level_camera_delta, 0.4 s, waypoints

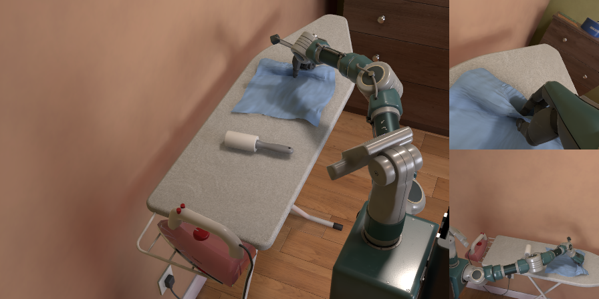R 165 1203 1595, -20 98 8, 37 0 93, 0, tips 16 38 121, 17 52 121, 6 44 65, -9 40 58, -21 40 52. Camera 2094, -5 70 72, 100 6 0

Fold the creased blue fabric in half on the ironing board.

R501499499500500500500t503525490i504477490m500501498r499503498l500501499
